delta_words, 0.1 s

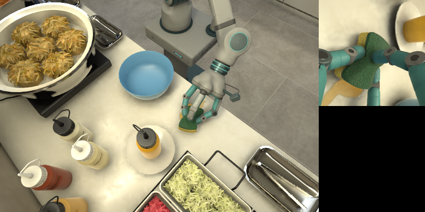R 84 628 246, -45 64 -63, -89 -38 25, 22, tips 0 -24 178, 10 6 173, -21 17 178. Camera 658, -4 90 42, 100 5 0

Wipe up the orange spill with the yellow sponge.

R left 21 down 3 away 20 tipaway 0 close 15t500508496i499500500m507490495
